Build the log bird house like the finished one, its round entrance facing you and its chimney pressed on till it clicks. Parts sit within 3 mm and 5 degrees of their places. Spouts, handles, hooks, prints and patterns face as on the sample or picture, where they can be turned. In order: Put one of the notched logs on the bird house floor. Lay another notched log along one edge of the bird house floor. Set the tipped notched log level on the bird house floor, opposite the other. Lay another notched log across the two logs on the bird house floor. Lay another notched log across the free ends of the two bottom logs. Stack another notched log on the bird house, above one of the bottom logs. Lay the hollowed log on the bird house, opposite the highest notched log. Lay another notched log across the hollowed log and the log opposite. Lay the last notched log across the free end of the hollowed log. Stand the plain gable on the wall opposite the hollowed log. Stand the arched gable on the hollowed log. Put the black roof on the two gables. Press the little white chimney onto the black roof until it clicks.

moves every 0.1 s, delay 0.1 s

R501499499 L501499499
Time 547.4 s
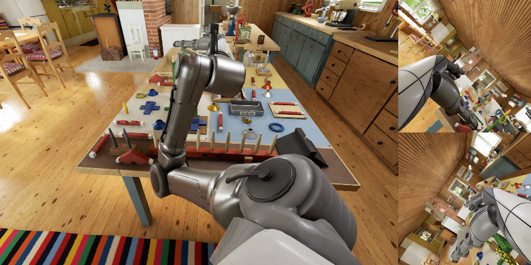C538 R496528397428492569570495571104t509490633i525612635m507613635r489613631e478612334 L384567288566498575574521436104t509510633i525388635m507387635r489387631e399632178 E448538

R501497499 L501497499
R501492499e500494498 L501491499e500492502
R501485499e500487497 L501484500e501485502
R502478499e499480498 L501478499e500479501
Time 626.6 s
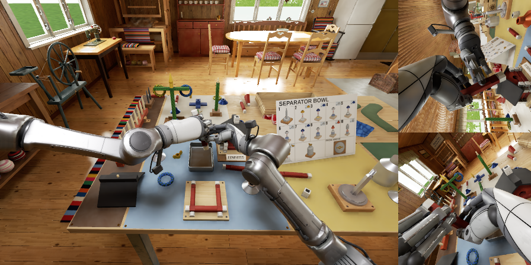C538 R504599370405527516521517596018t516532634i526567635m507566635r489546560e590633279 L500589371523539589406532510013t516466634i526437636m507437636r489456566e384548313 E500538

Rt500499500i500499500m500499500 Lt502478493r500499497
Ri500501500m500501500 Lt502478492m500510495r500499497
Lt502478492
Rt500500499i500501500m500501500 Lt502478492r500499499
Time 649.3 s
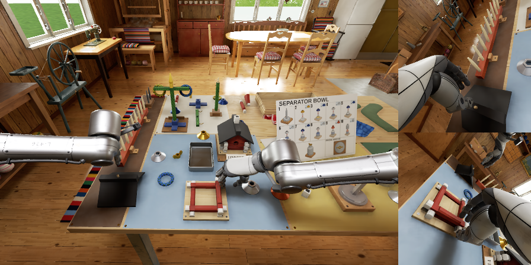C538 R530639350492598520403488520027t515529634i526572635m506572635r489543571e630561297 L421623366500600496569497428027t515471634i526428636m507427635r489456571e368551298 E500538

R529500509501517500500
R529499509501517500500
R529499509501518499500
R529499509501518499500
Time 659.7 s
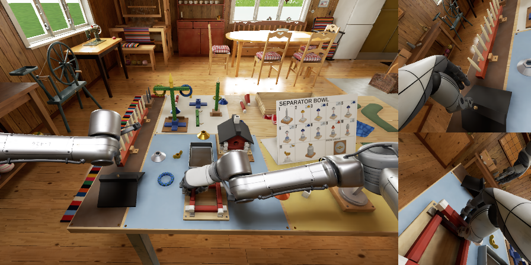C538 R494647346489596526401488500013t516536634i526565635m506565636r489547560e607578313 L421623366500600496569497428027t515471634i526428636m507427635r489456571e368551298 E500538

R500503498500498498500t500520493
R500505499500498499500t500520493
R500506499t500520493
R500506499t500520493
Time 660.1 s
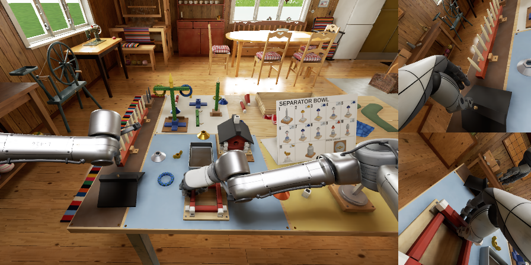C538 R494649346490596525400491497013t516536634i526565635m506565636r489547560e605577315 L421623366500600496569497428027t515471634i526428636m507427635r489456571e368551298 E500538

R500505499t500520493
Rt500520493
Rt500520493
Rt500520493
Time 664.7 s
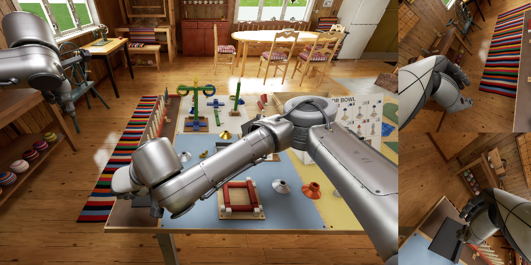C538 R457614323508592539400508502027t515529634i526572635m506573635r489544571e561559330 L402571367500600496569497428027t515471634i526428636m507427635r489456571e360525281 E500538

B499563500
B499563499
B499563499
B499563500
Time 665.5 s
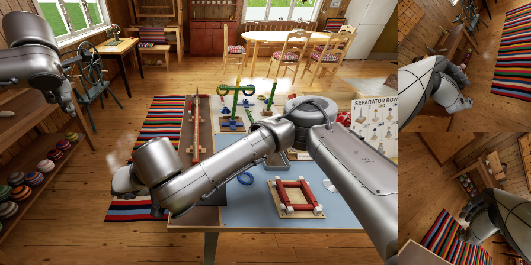C538 R457614323508592539400508502027t515529634i526572635m506573635r489544571e563559330 L402571367501600496569497428027t515471634i526428636m507427635r489456571e362525281 E500538

B500544500
B499538500
B499532500
R503498498501500500500 B500525499
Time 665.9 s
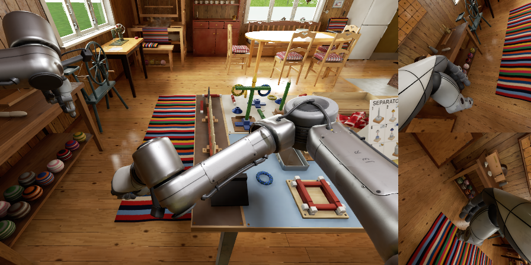C538 R458614323508592539400508502027t515529634i526572635m506573635r489544571e563559330 L402571367501600496569496428027t515471634i526428636m507427635r489456571e362525281 E500538

B500518499
B500511500
B500504500
B500503496
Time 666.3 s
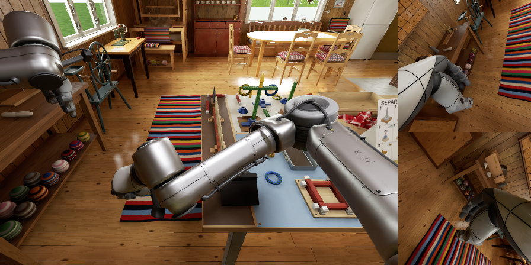C538 R458614323509591539400509502027t515529634i526572635m506573635r489544571e563558330 L403571367501600496569497428027t515471634i526428636m507427635r489456571e362525282 E500538

B500507489
B500513482
B500519476
B501524470
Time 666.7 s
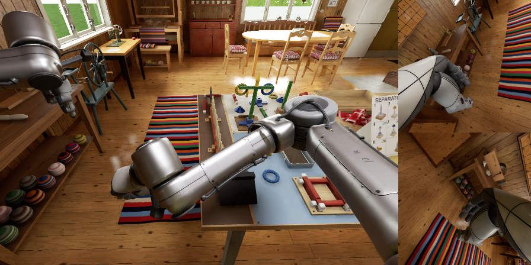C538 R457614323508592539400508502027t515529634i526572635m506573635r489544571e561558331 L402571367500600496569497428027t515471634i526428636m507427635r489456571e360525281 E500538

B501528463
B501532457
B501536452
B502540446
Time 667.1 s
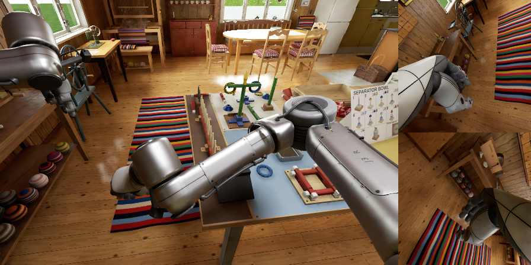C538 R457614323509592539400509502027t515529634i526572635m506573635r489544571e562558331 L402571367501600496569497428027t515471634i526428636m507427635r489456571e361525281 E500538

B503544441
B503548437
R500500500 B503551433
B503554429
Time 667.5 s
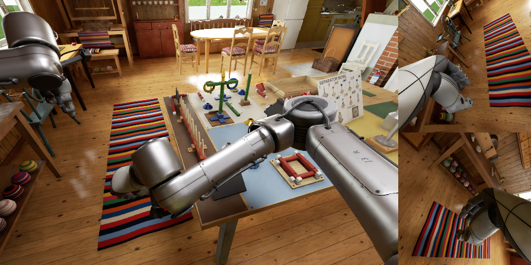C538 R457614323508592539400508502027t515529634i526572635m506573635r489544571e561558331 L402571367500600496569497428027t515471634i526428636m507427635r489456571e361525282 E500538

B504556426
B504558423
B504560420
B505561418
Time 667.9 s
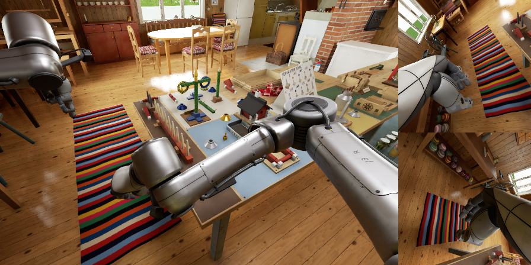C538 R457614323508591539400508502027t515529634i526572635m506573635r489544571e562559331 L402571367500600496569497428027t515471634i526428636m507427635r489456571e361525282 E500538

B505561418
B505562417
B505563416
B504562418
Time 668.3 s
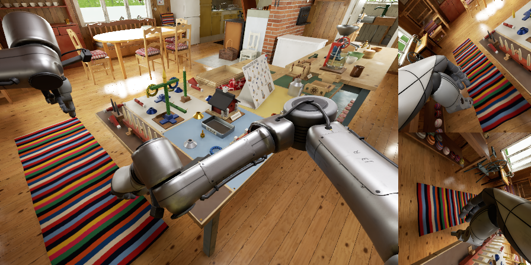C538 R457614323508592539400508502027t515529634i526572635m506573635r489544571e562559331 L402571367500600496569497428027t515471634i526428636m507427635r489456571e361525282 E500538

B504561419
B505560420
B505559421
B504557424
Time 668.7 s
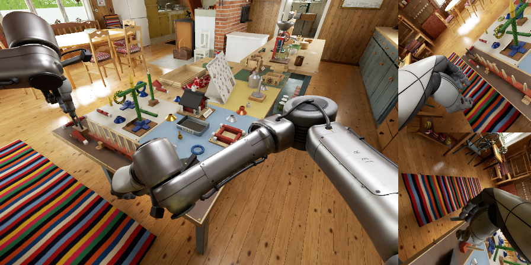C538 R457614323508591540400508502027t515529634i526572635m506573635r489544571e562559331 L402571367500600496569497428027t515471634i526428636m507427635r489456571e361525282 E500538

B503555428
B503552432
B503549435
B503545440
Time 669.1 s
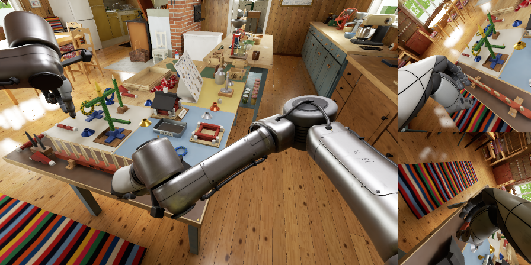C538 R457614323509592539400508502027t515529634i526572635m506573635r489544571e562559331 L402571367500600496569497428027t515471634i526428636m507427635r489456571e361525282 E500538

B502542444
B502538449
B501533455
B501529461
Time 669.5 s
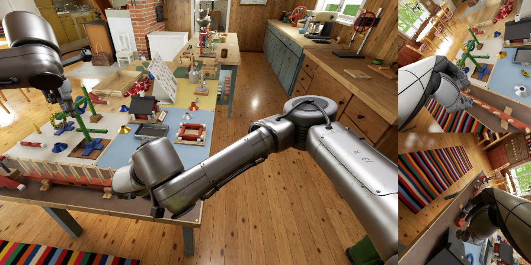C538 R457614323509592539400508502027t515529634i526572635m506573635r489544571e562559330 L402571367500600496569497428027t515471634i526428636m507427635r489456571e361525282 E500538

B501525467
B501520473
B500515480
B500510487
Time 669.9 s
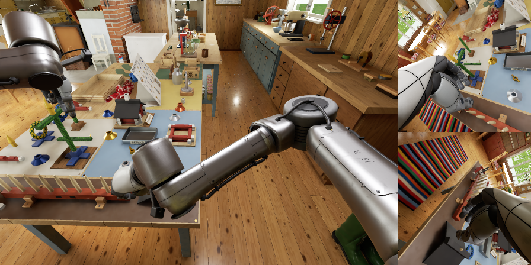C538 R457614323509592539400508502027t515529634i526572635m506573635r489544571e562559330 L402571367500600496569497428027t515471634i526428636m507427635r489456571e361525282 E500538

B500505493
B500503498
B500504500
B500507500
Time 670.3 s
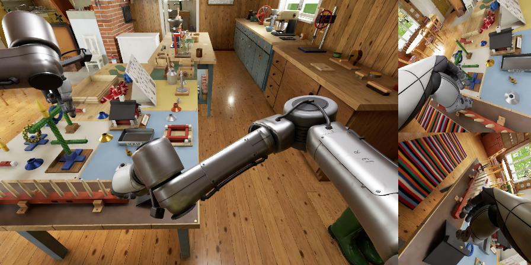C538 R457614323508592539400508502027t515529634i526572635m506573635r489544571e562558330 L402571367500600496569497428027t515471634i526428636m507427635r489456571e361525281 E500538

B500511500
B500516501
B500520501
B500523500
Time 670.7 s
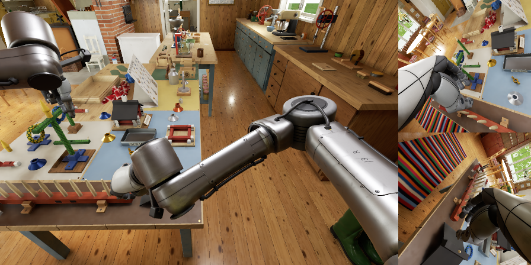C538 R457614323508592539400508502027t515529634i526572635m506573635r489544571e561558330 L401571367500600496569497428027t515471634i526428636m507427635r489456571e360525281 E500538

B500527500
B500530500
B500533500
B500537500
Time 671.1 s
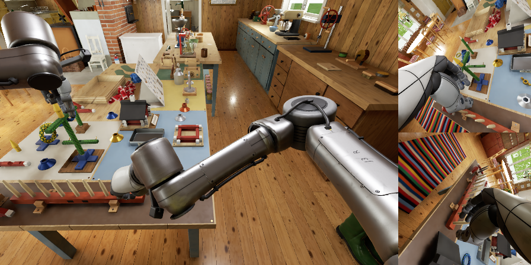C538 R457614323508592539400508502027t515529634i526572635m506573635r489544571e561559330 L402571367500600496569497428027t515471634i526428636m507427635r489456571e360525281 E500538

B500541500
B500543500
B500546500
B500549500
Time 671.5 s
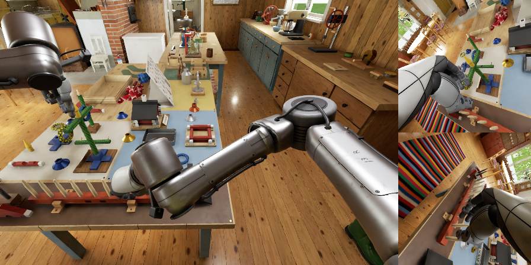C538 R457614323508592539400508502027t515529634i526572635m506573635r489544571e561558330 L402571367500600496569497428027t515471634i526428636m507427635r489456571e361525281 E500538

B500551500
B500554501
B500557501
B500558500
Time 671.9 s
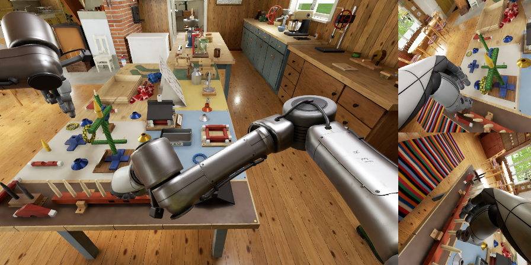C538 R457614323508592539400508502027t515529634i526572635m506573635r489544571e561558330 L402571367500600496569497428027t515471634i526428636m507427635r489456571e360525281 E500538

B500560500
B500562500
B500563500
B500564500
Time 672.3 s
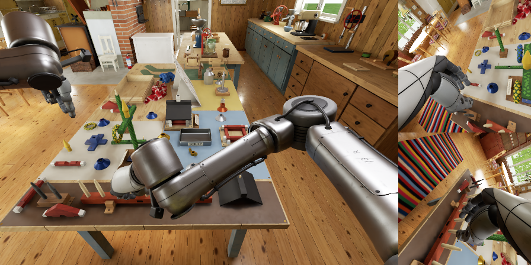C538 R457614323508592539400508502027t515529634i526572635m506573635r489544571e561558330 L402571367500600496569497428027t515471634i526428636m507427635r489456571e360525281 E500538

B500566501
B500567500
B500567500
B500567500
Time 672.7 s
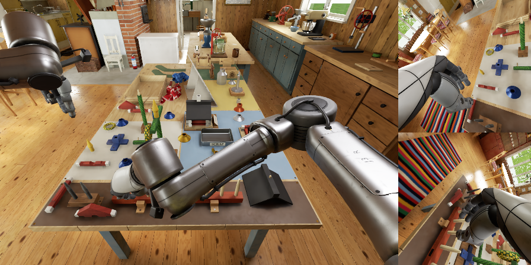C538 R457614323508592539400508502027t515529634i526572635m506573635r489544571e562559330 L402571367500600496569497428027t515471634i526428636m507427635r489456571e361525281 E500538

B500568501
B499567501
B500567500
B500566500
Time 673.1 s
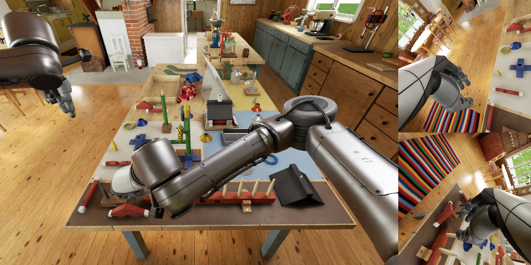C538 R457614323508592539400508502027t515529634i526572635m506573635r489544571e562558330 L402571367500600496569497428027t515471634i526428636m507427635r489456571e361525281 E500538

B500566500
B500565500
B500565500
B500563501
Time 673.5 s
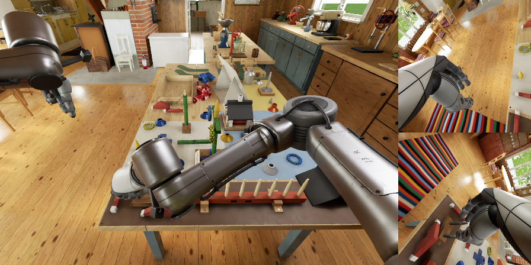C538 R457614323508592539400508502027t515529634i526572635m506573635r489544571e562558330 L402571367500600496569497428027t515471634i526428636m507427635r489456571e361525281 E500538

B500561501
B500559500
B500557500
B500555500
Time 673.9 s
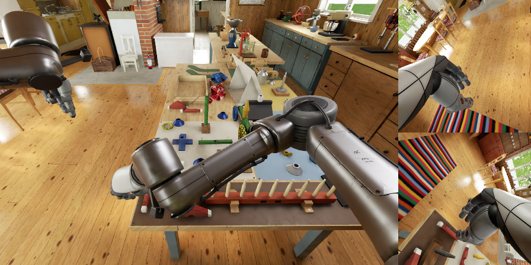C538 R457614323509591539400509502027t515529634i526572635m506573635r489544571e562558330 L402571367501600496569497428027t515471634i526428636m507427635r489456571e361525281 E500538

B500553500
B500550500
B500547500
B500545500
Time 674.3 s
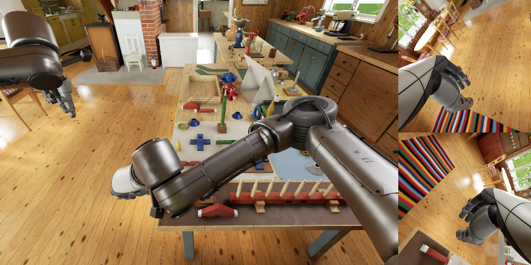C538 R457614323509592539400509502027t515529634i526572635m506573635r489544571e562558330 L402571367501600496569497428027t515471634i526428636m507427635r489456571e361525281 E500538

B500542500
B500539500
B500535501
B500532500
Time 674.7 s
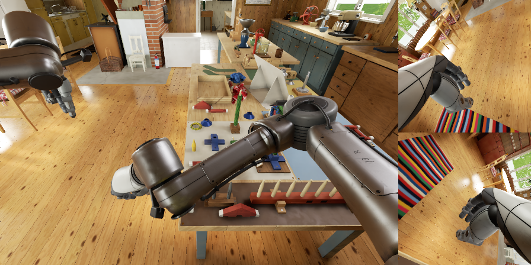C538 R457614323509591539400509502027t515529634i526572635m506573635r489544571e562558330 L402571367501600496569497428027t515471634i526428636m507427635r489456571e361525281 E500538

B500528500
B500524500
B500521500
B500517500
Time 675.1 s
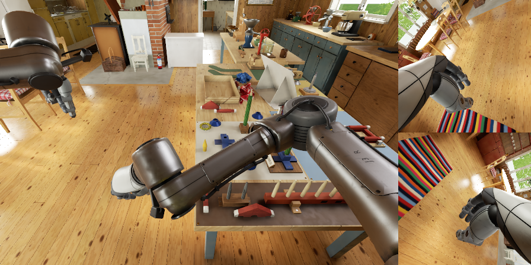C538 R458614323509591539400509502027t515529634i526572635m506573635r489544571e563558330 L402571367501600496569497428027t515471634i526428636m507427635r489456571e361525282 E500538

B500513500
B500510500
B500506500
B500503500
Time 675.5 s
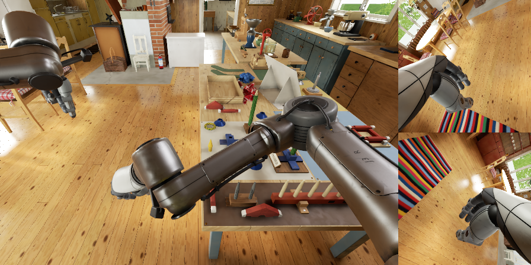C538 R457614323509592539400509502027t515529634i526572635m506573635r489544571e562558330 L402571367501600496569497428027t515471634i526428636m507427635r489456571e361525282 E500538

B500503497
B501507491
B502512486
B502517480
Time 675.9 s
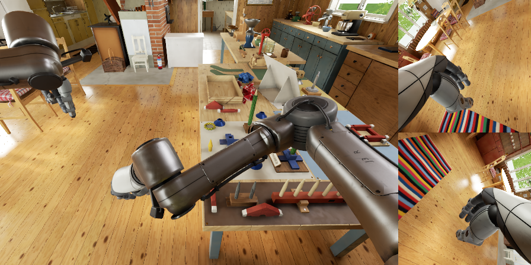C538 R457614323508591539400508502027t515529634i526572635m506573635r489544571e561559331 L402571367500600496569497428027t515471634i526428636m507427635r489456571e360525282 E500538

B503522474
B504527469
B504531464
B505535459
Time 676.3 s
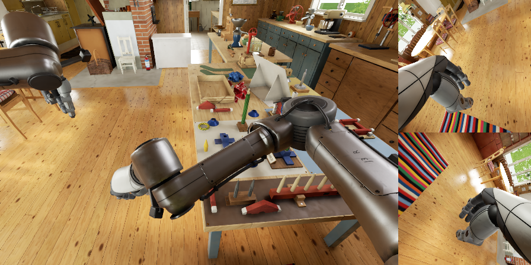C538 R457614323508591539400508502027t515529634i526572635m506573635r489544571e561559331 L402571367500600496569497428027t515471634i526428636m507427635r489456571e361525281 E500538

B506539454
B507543450
B508546446
B508550442
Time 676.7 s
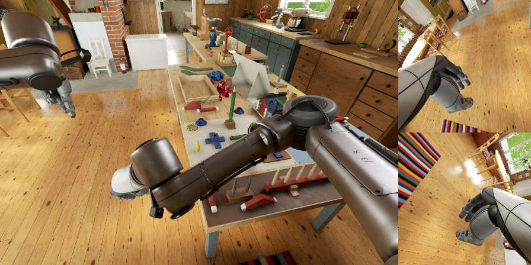C538 R457614323508591539400508502027t515529634i526572635m506573635r489544571e561559331 L402571367500600496569497428027t515471634i526428636m507427635r489456571e361525282 E500538

B509553438
B510556435
B510558432
B510560429
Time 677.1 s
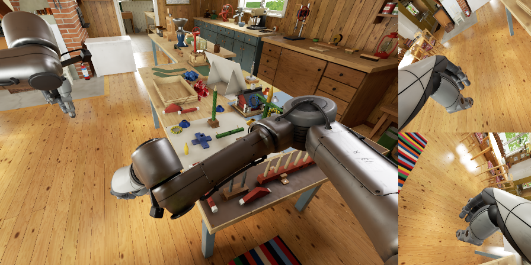C538 R457614323508591540400508502027t515529634i526572635m506573635r489544571e562559331 L402571367500600496569497428027t515471634i526428636m507427635r489456571e361525282 E500538

B511562427
B512563426
B512564425
B512566423
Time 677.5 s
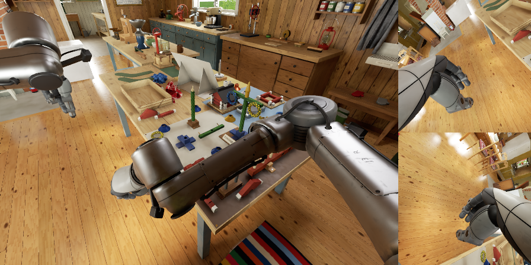C538 R457614323508591539400508502027t515529634i526572635m506573635r489544571e562559331 L402571367500600496569497428027t515471634i526428636m507427635r489456571e361525282 E500538

B512566422
B512566422
B512565423
B512565424
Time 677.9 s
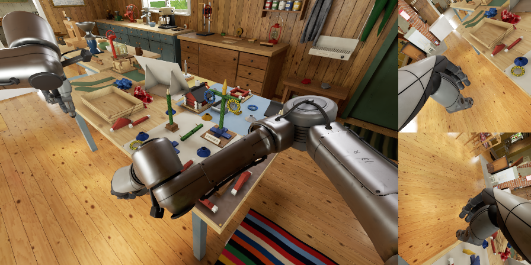C538 R457614323509591539400508502027t515529634i526572635m506573635r489544571e562559331 L402571367501600496569497428027t515471634i526428636m507427635r489456571e361525282 E500538

B512564426
B511562427
B511560429
B510558432
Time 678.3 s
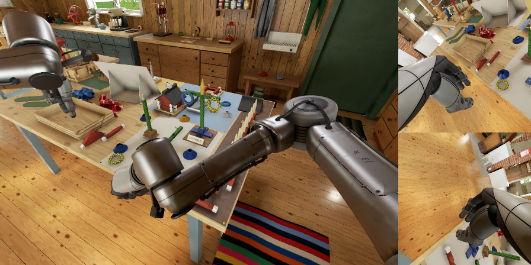C538 R457614323509592539400509502027t515529634i526572635m506573635r489544571e562559331 L402571367501600496569497428027t515471634i526428636m507427635r489456571e361525282 E500538

B510556434
B509553438
B509551441
B508547445
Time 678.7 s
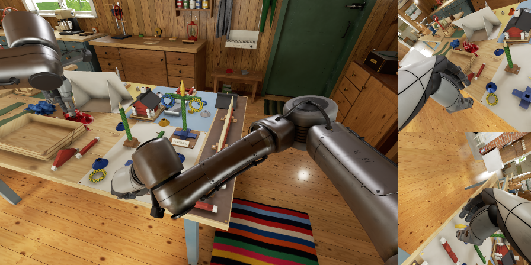C538 R457614323508592539400508502027t515529634i526572635m506573635r489544571e562559331 L402571367500600496569497428027t515471634i526428636m507427635r489456571e361525282 E500538

B507543449
B506539454
B505535459
B504531464
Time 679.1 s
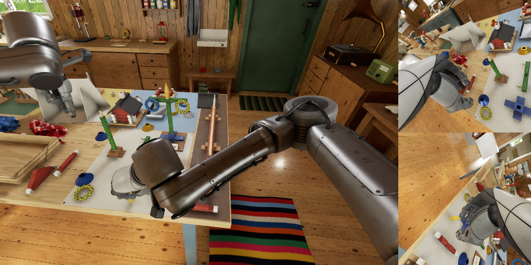C538 R458614323509592539400509502027t515529634i526572635m506573635r489544571e562559330 L402571367500600496569497428027t515471634i526428636m507427635r489456571e361525282 E500538

B504527469
B503522474
B502517479
B502513485
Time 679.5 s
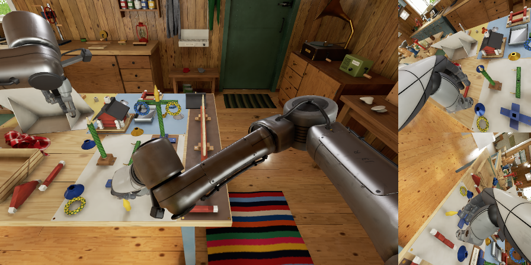C538 R458614323509592539400509502027t515529634i526572635m506573635r489544571e563559330 L402571367501600496569497428027t515471634i526428636m507427635r489456571e362525281 E500538

B501508491
hold
hold
hold
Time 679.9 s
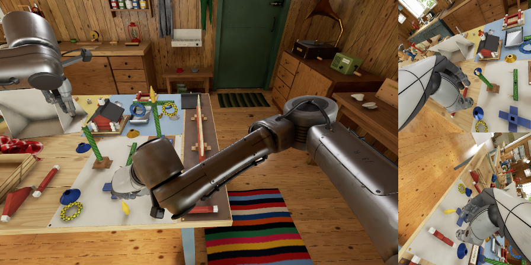C538 R458614323509592539400509502027t515529634i526572635m506573635r489544571e562558330 L402571366500600496569497428027t515471634i526428636m507427635r489456571e361525281 E500538

hold
hold
hold
B506499501
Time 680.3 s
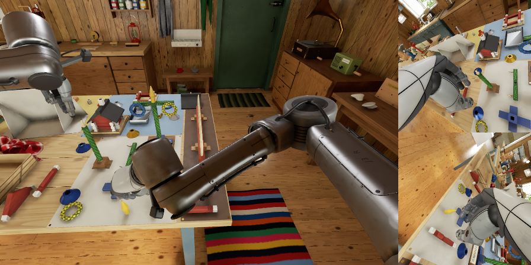C538 R457614323508592539400508502027t515529634i526572635m506573635r489544571e562559330 L402571367500600496569497428027t515471634i526428636m507427635r489456571e361525281 E500538

B517497503
B528495506
B536493507
B542492508
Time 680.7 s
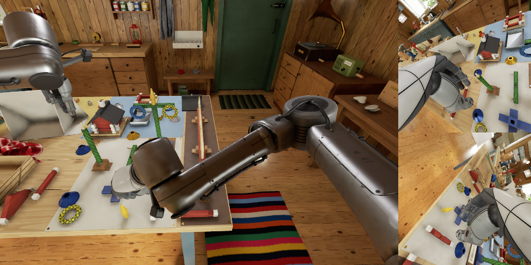C538 R457614324508591540400508502027t515529634i526572635m506573635r489544571e562559332 L402571368500600496569497428027t515471634i526428636m507427635r489456571e361526284 E500538

B546492509
B546492510
B541493509
B535494507
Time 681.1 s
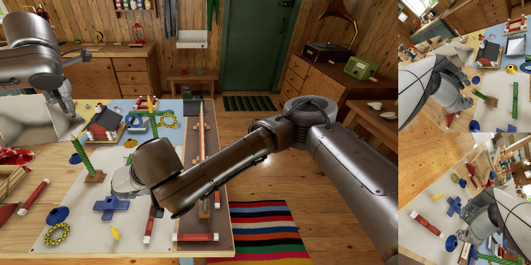C538 R457614323508592539400508502027t515529634i526572635m506573635r489544571e562558330 L402571367500600496569497428027t515471634i526428636m507427635r489456571e361525281 E500538

B526495505
B515497503
hold
hold
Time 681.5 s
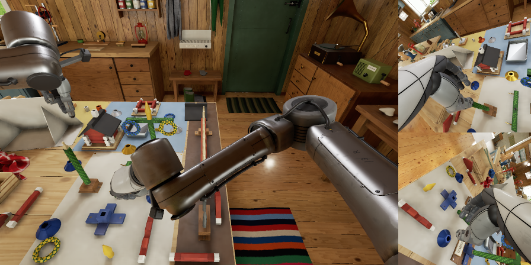C538 R457614322508592539400508502027t515529634i526572635m506573635r489544571e561558329 L402571366500600495569496428027t515471634i526428636m507427635r489456571e360525279 E500538

hold
hold
hold
hold
